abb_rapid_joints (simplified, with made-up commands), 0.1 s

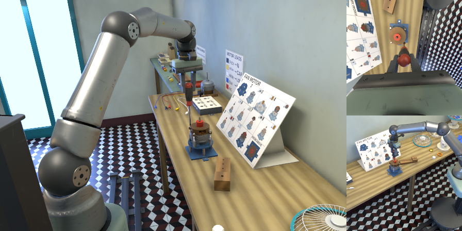R joints 17 36 0 67 0 77 -49, 627 -175 278, 0 0 -100, -53 85 0, 31. Torso joints 508. Base. Camera -439 -409 610, 89 25 -38, 25 -97 -7
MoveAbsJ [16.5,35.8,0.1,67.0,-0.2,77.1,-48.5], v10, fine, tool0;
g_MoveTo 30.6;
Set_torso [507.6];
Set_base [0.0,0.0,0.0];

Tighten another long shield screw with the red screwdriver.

MoveAbsJ [13.4,36.0,-5.2,67.0,2.9,77.1,-24.3], v300, fine, tool0;
g_MoveTo 21.6;
